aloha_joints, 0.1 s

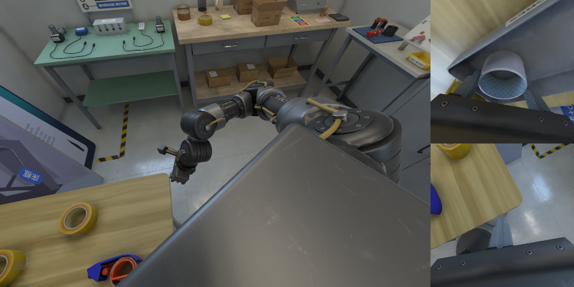R joints 54 38 -80 128 -66 -48 -66, 415 -123 149, 36 35 -86, 71 -71 0, 0. L joints 39 69 -74 92 -38 -26 114, 450 538 41, 33 9 -94, -27 96 0, 80. Torso joints 812. Base. Camera 103 -49 757, 42 -39 -82, -69 -73 0
[0.675, 1.211, -1.293, 1.608, -0.664, -0.457, 1.984, 0.73, 0.942, 0.658, -1.399, 2.233, -1.149, -0.836, -1.146, 0.00, 0.812, 0.000, 0.000, 0.000]

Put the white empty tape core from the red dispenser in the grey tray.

[0.670, 1.209, -1.295, 1.601, -0.656, -0.456, 1.978, 0.71, 0.941, 0.658, -1.399, 2.233, -1.148, -0.836, -1.147, 0.00, 0.812, 0.000, 0.000, 0.000]
